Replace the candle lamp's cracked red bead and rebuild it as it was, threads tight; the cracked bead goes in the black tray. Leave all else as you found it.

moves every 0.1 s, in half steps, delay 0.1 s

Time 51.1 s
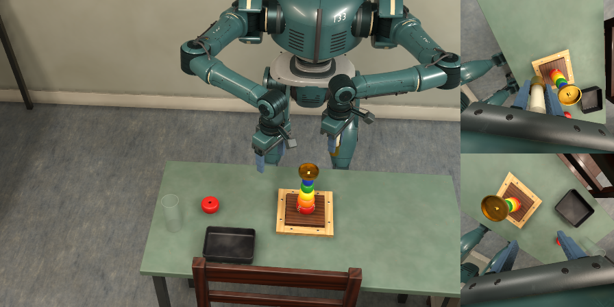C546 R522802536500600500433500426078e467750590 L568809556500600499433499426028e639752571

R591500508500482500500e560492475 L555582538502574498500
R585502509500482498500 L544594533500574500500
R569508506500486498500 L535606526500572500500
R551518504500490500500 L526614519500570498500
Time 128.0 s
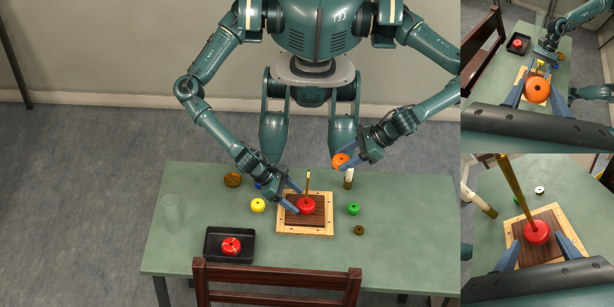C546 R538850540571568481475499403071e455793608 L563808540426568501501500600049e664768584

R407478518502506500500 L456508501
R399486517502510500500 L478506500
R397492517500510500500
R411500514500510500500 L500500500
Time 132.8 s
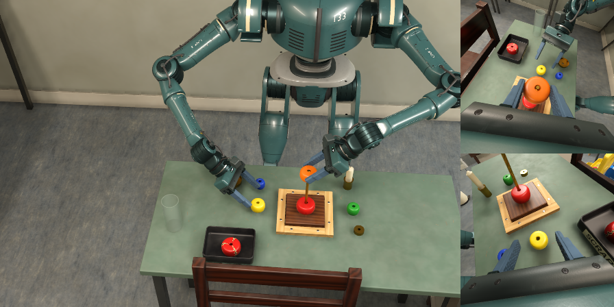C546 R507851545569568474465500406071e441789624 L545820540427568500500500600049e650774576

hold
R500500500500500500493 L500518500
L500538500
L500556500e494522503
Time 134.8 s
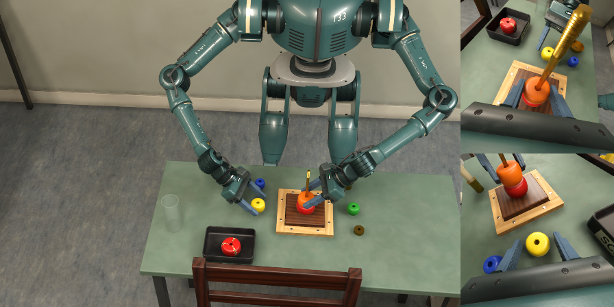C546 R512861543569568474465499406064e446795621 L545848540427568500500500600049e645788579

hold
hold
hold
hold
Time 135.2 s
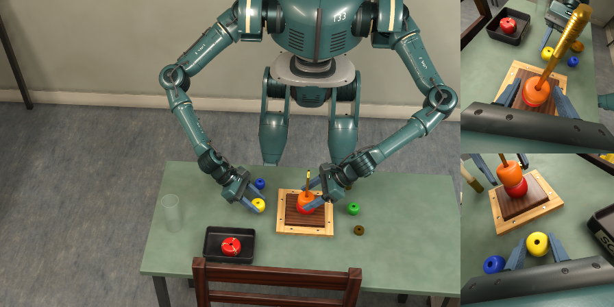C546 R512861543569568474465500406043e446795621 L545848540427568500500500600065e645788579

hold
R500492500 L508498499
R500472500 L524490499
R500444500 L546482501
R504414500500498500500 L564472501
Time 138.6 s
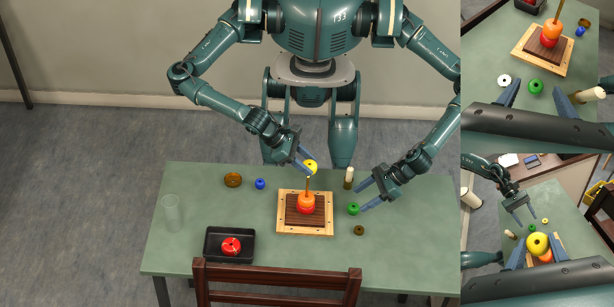C546 R549811538571568482475500403043e456776600 L587852541427568491488500599065e673786598

hold
hold
R500510502
R500520502
R500526500
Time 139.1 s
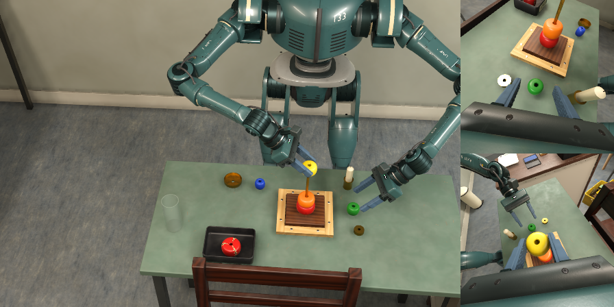C546 R549813538571568482475500403043e456777600 L587852541427568491488500599065e673786598

R500524500
R500518500
R500512500
R500508500
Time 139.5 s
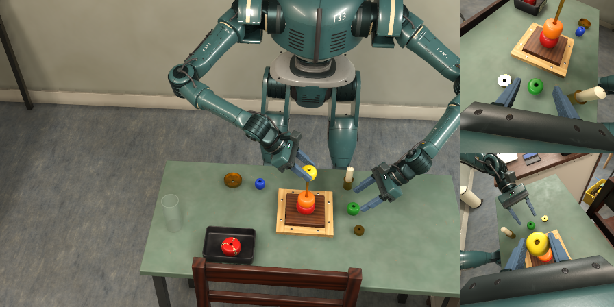C546 R549817538571568482475500403043e456779600 L587852541427568491488500599065e673786598

hold
R500502500
R500502500
hold
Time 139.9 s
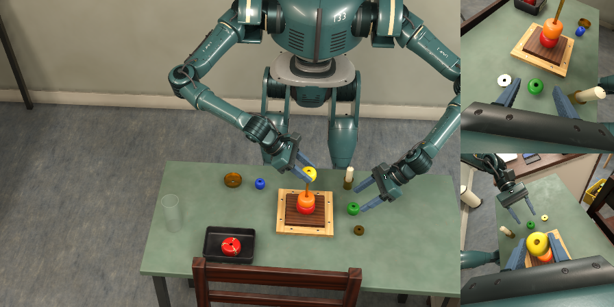C546 R549818538571568482475500403043e456779600 L587852541427568491488500599065e673786598

hold
hold
R500518500 L500500500500500500492
R500536500
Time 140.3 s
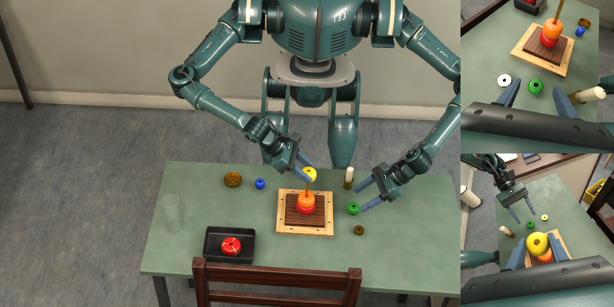C546 R549819538571568482475500403043e456780601 L587852541427568491488500599064e673786598

R500554500 L494510499
R500564500 L488522497
R500568500 L484534498
R500562500 L482538498
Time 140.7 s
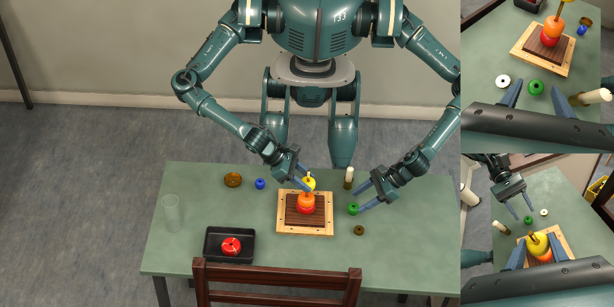C546 R549832538571568482475500403043e458786602 L585857541427568491488500599057e670789597

R500548500 L484534498
R500530500 L488524499
R498514500 L494510499
hold
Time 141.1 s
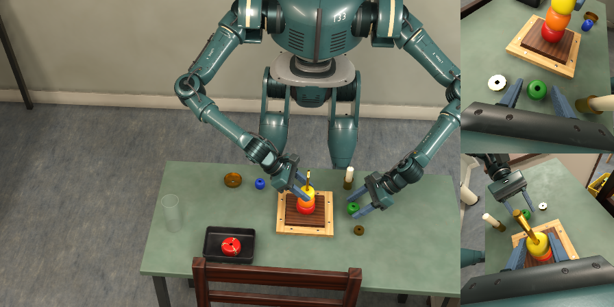C546 R549839537571568481475499403043e460790602 L582862541427568491488500599057e667792595

hold
R500500500500500500500
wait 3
R500500500500500500516 L500500500500500500472
hold
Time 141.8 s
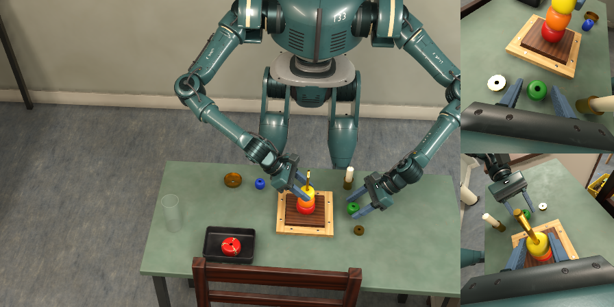C546 R549839538571568481475499403048e460790602 L582862541427568491488500599055e667792595

hold
hold
hold
hold
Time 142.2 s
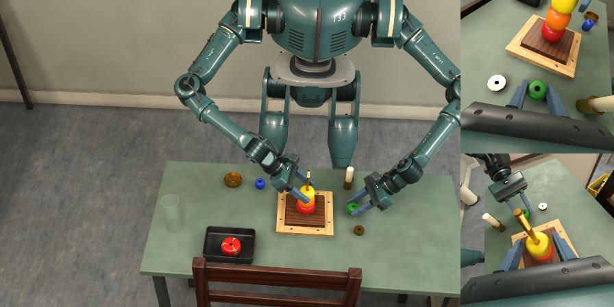C546 R549839538571568481475499403059e460790602 L582862540427568491488500599038e667792595

hold
R486496504 L500482500
R469488507500500502500 L500458500
R447478514 L498426498
R434468517 L496402500500504500500
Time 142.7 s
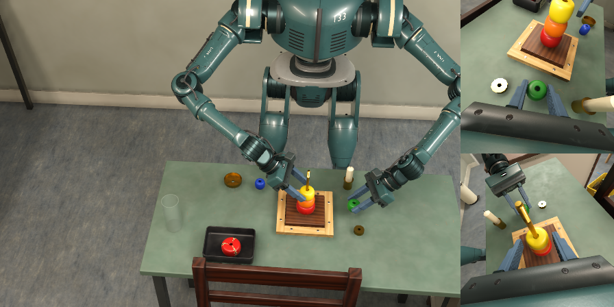C546 R543837539571568481475499403059e455788605 L582854540427568491488500599037e670788595

R425472532502496500500 L492386501500506500500
R423480549502494500500 L488380501500506500500
R421490565500492500500 L486374502500506500500
R420498575500492498500 L484376502500508500500
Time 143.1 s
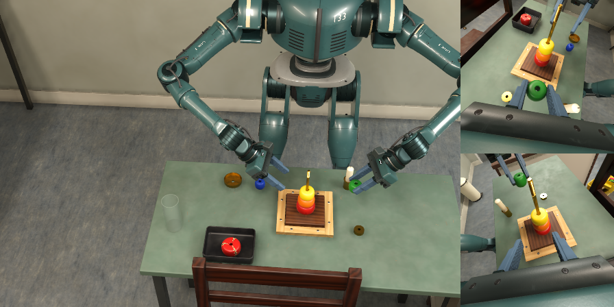C546 R528832547571568483478500403059e446785614 L580832540427568494492500600037e673780595

R424516577500490498500 L472390499500508500500e492456479
R431534570500490500500 L452410499500508500500
R446558558502490500500 L425440498500508500500
R461576545502490500500 L405470496500508502500
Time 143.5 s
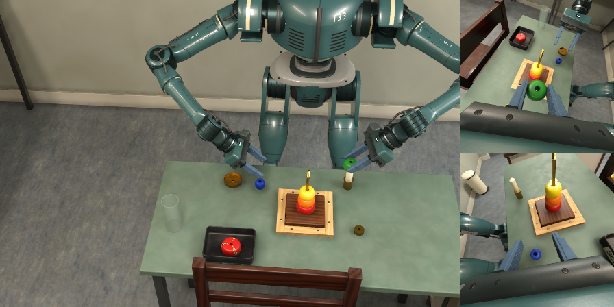C546 R513837562572568488484499401059e436782630 L572810540427568498497501600037e671771590

R481574524 L411494496
R495556511 L433508497
R504530504 L464508498500500500500
R502512500
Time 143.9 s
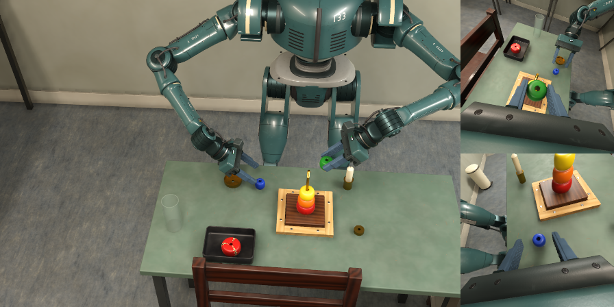C546 R509851567573568491488500401059e436787634 L555809540427568500501500600037e659771580

hold
R500500500500498500500
hold
R500498500500500500500
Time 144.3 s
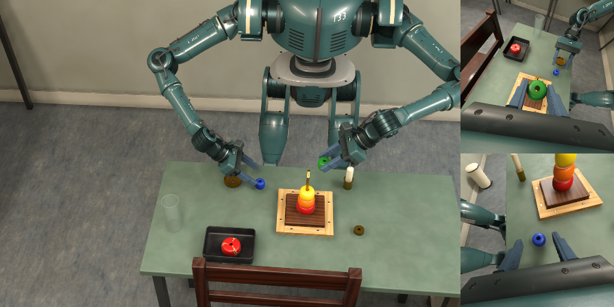C546 R509851567573568491489500401059e436787634 L555809540427568500501500600037e658771580

hold
R500500500
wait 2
L484500500
L466502500
L452504501
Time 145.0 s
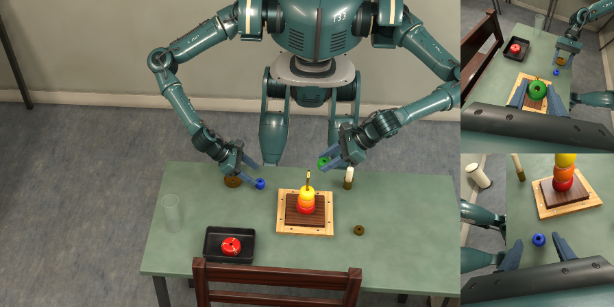C546 R509851567573568491488500401059e436787634 L554809540426568500501500600037e658771580

L454504501
L468508502
L482514500
L494516499
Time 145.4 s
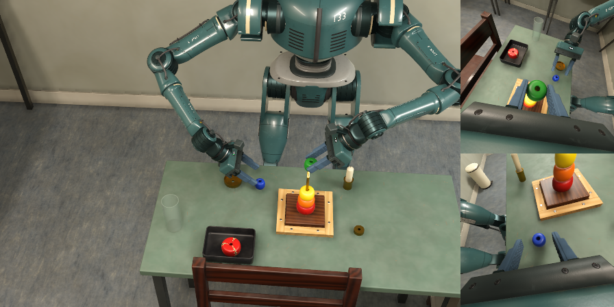C546 R509851567573568491488500401059e436787634 L545810540427568500501500600037e650772576

L498514498
hold
hold
hold
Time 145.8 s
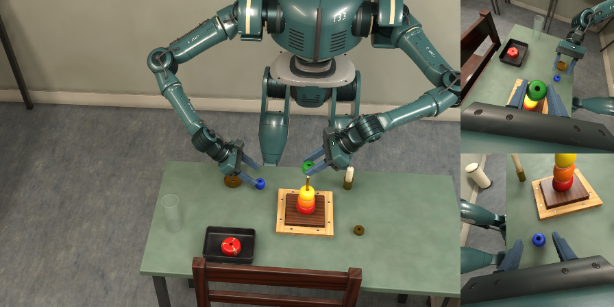C546 R509851567573568491488500401059e436787634 L544813540426568500501500600037e650773576

L500510502
L500520502e500502500
L500526500
L500522498
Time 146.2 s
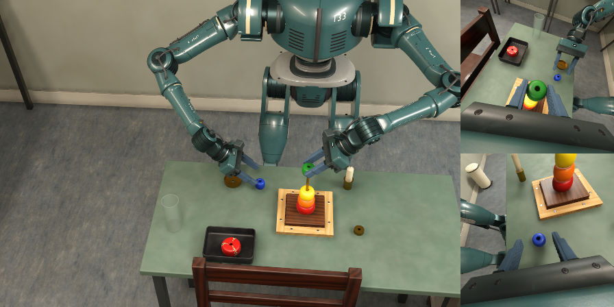C546 R509851567573568491488500401059e436787634 L544816540426568500501500600037e650774576

L500518500
L500512500
L500508500
L500506500
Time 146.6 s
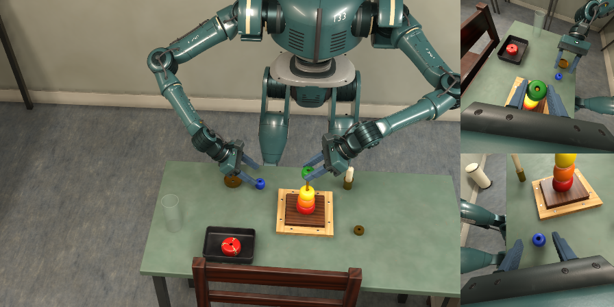C546 R509851567573568491488500401059e436787634 L544819540426568500501500600037e650775576

L500508500
hold
L500510500
hold
hold
L502506500
L502502498
L504502498
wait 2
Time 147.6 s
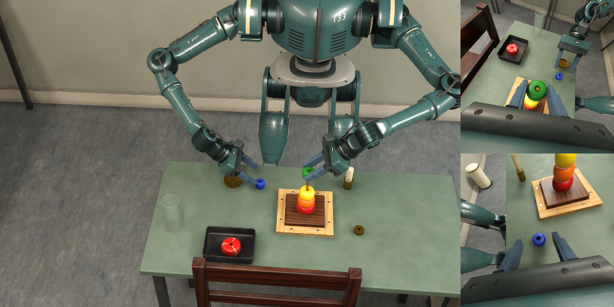C546 R509851567573568491488500401059e436787634 L545819540426568500501500600037e650775577

L502500498
L502502500
L500506500
hold
hold
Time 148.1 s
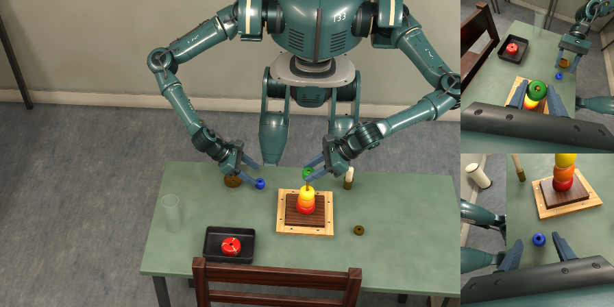C546 R509851567573568491488500401059e436787634 L545820540426568500501500600037e650776577

hold
R506512499500500500493 L500516500
R512524499 L500536500
R518536498 L500554500
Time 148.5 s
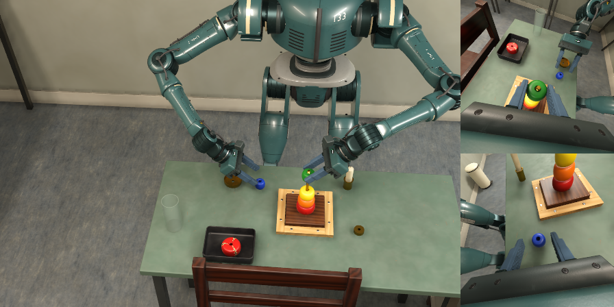C546 R510853567573568491488500401052e436788633 L545822540427568500501500600037e650776577

R520538496e514516482 L500558500
R516534498 L500548500
R512524499 L502532500
R506512499 L500514500
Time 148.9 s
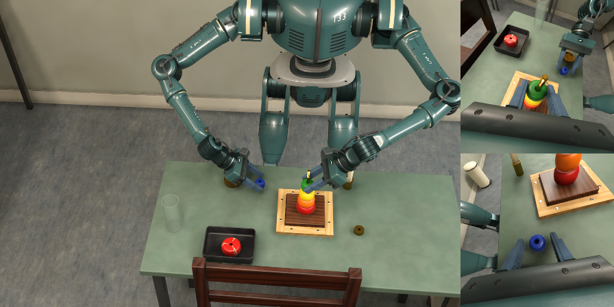C546 R514861566573568491488500401052e439792630 L545833540426568500501500600038e648782578

hold
hold
L500500500
R500500500
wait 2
R500500500500500500471 L500500500500500500516
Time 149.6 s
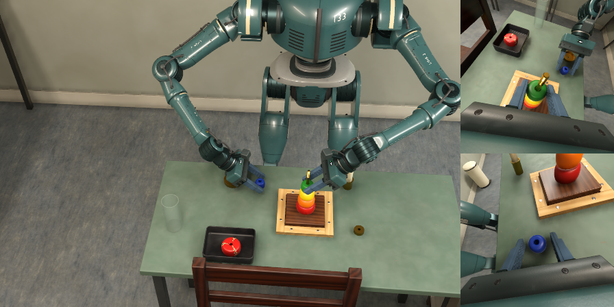C546 R514861566573568491488500401052e440792630 L545833540426568500501500600037e648782578

hold
hold
hold
hold
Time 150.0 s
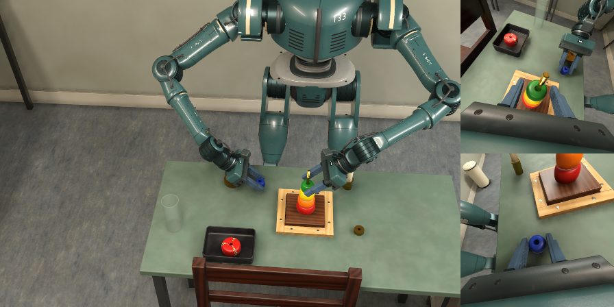C546 R514861566573568491488500401032e440792630 L545833540426568500501500600053e648783578

hold
hold
R500486500 L514494498
R500464498 L534486500
R502436496 L558476498500496498500
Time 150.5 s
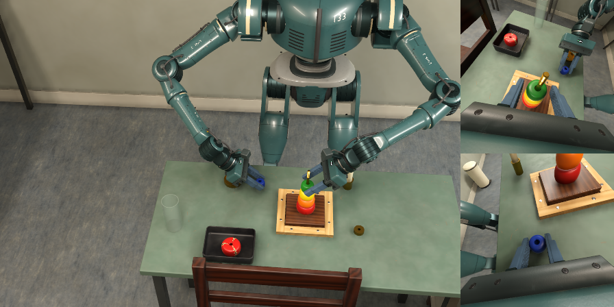C546 R514860566573568491488500401031e439792630 L546833540426568500501500600053e649782578

R504416496500502500500 L574468494500492496500
R505402491500504500500 L572474482501474490500
R507394489500506500500 L565486469504454481500
R509390487500506500500 L554498462506442477500
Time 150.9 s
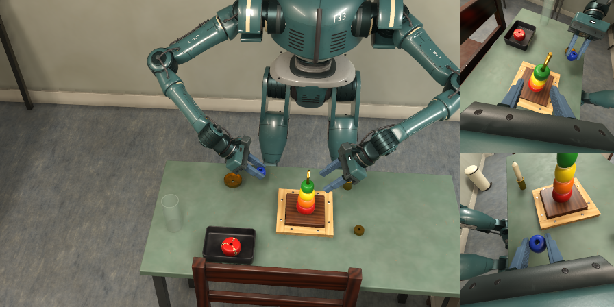C546 R515840565572568489486500401031e435782631 L561827537431572491487500599053e661774583

R512388485500506500500 L548504460508438477500
R519394474500506500500 L544510465510436477500
R528402463500506500500e510470461 L541512467514436478500
R544420445500506498500 L541516469516434480500
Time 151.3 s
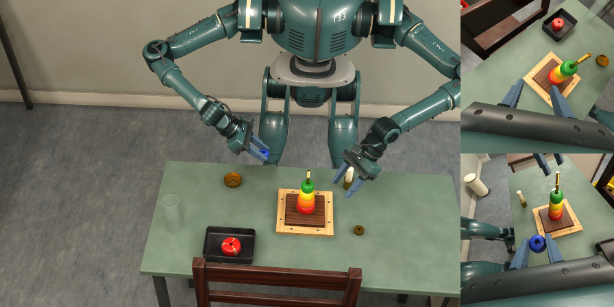C546 R518820562572568486482499402031e434777630 L570828530450582471450500587053e662769582

R557442429500506498500 L539520474518432482500
R564468423500506500500 L536526478520432484500
R566486426500506500500 L530530483525432487500
R558502445500506500500 L527536487525432489500e455504479
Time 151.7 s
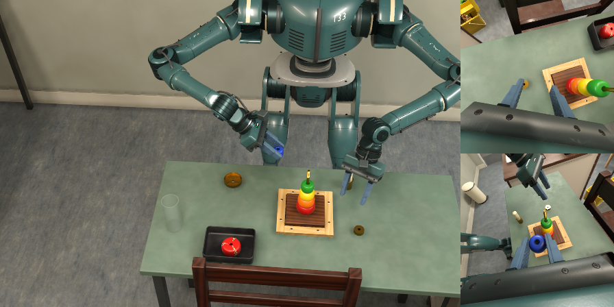C546 R529807548571568484478500402031e442774615 L578832524478591466415500553053e655768578

R547510469 L525538491525432493500e453506479
R527508487 L521542494528432497500
L516548498528432499500
L512556499527432503500
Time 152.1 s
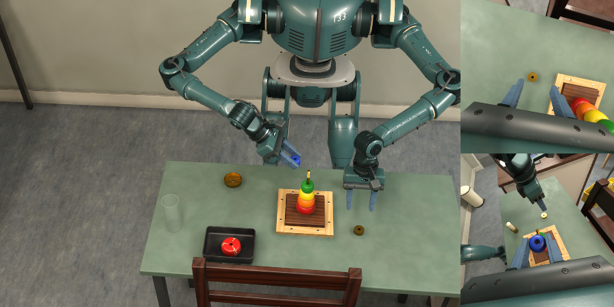C546 R539807540571568482475500403031e449776605 L584842522500598482400499499053e643771573

L510560499525434505500
L506558499519450506500
L502552500511472505500
R500500500 L500534500504488502500
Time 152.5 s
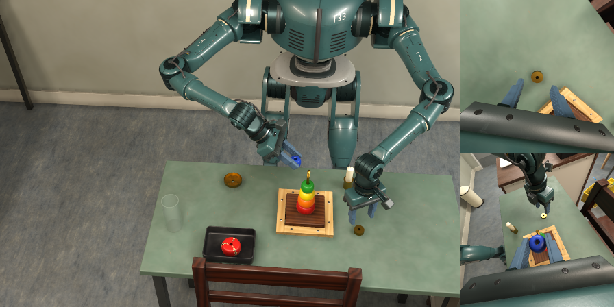C546 R539807540571568482475500403031e449776606 L586854522501600499409500459053e637779573

hold
hold
hold
hold
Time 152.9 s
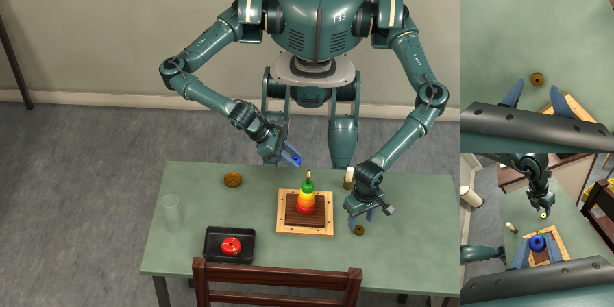C546 R539807540571568482475500403031e449776606 L586857522501600500410500456053e636780573

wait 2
R516502496
R531502493
R543504489
R543504489
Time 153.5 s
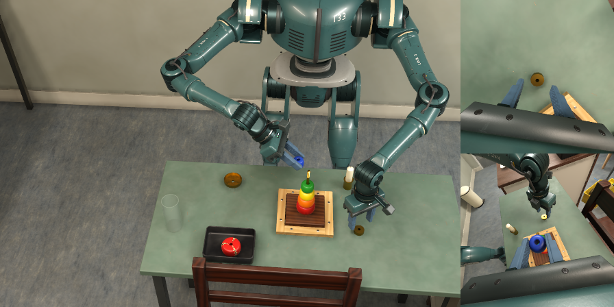C546 R542808539571568482475500403031e451776604 L586857522501600500410500456053e636780573

R531510493
R516514496
R506516499
R502512500
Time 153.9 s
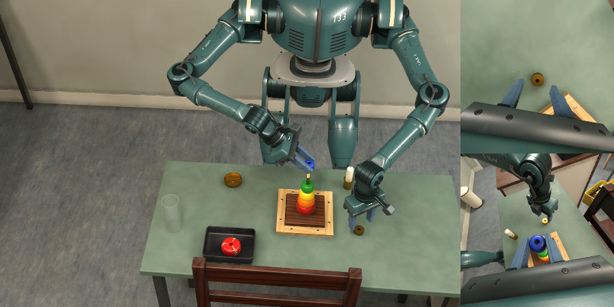C546 R549810538571568482475500403031e456777600 L586857522501600500410500456053e636780573

R500506500
R500502500
hold
hold
R500510500
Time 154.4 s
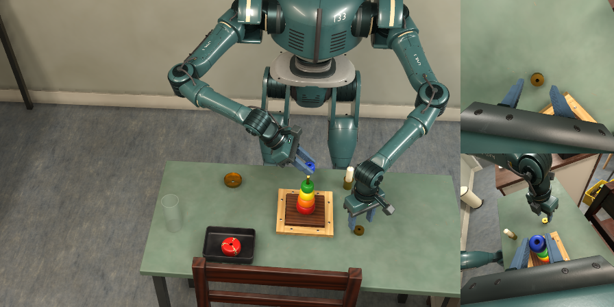C546 R549811538571568482475500403031e456778600 L586857522501600500410500456053e636780573

R500520500
R500526500
R500524500
R500518500
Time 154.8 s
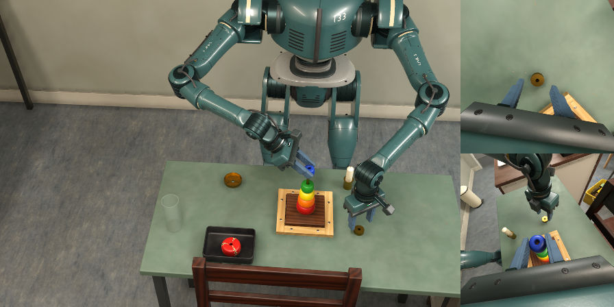C546 R549816538571568482476500403031e456779600 L586857522501600500410500456053e636780573

R500512500
R500508500
R500506500
R500508500
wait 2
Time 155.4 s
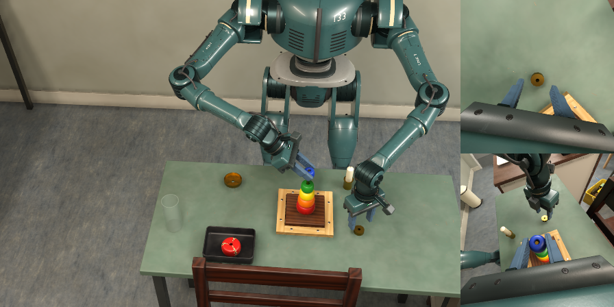C546 R549817538571568482475500403031e457781601 L586857522501600500410500456053e636780573

R498506500
R498504502
R496502502
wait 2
R498502502
R498504500
R500506500
